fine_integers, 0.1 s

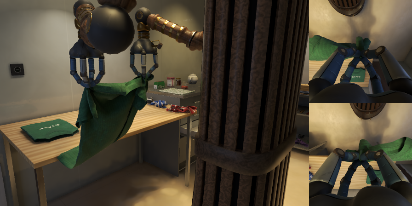R 467 -107 1210, 0 0 -100, 70 72 0, 12, tips 0 -16 174, 12 0 172, -1 15 173, -13 0 172. L 463 207 1194, 0 0 -100, -71 70 0, 7, tips 0 14 174, 12 1 173, 0 -13 173, -13 0 173. Base. Camera -352 659 1319, 68 -70 -22, -72 -70 0
46733,-10732,120985,11842,29082,19,1161,0,-1610,17397,1153,-46,17192,-65,1512,17270,-1291,-8,17183,46350,20738,119445,-12139,28933,57,694,0,1358,17385,1175,144,17269,34,-1296,17305,-1339,-8,17311,0,0,0

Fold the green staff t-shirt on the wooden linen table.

46732,-10844,120996,11848,29090,7,0,0,439,15979,-1676,-36,15007,-3,-1420,15068,1492,-3,15048,46345,20657,119482,-12143,28923,56,0,0,-714,15893,-1845,20,14785,23,1838,14831,1828,1,14833,-4018,-2777,-2
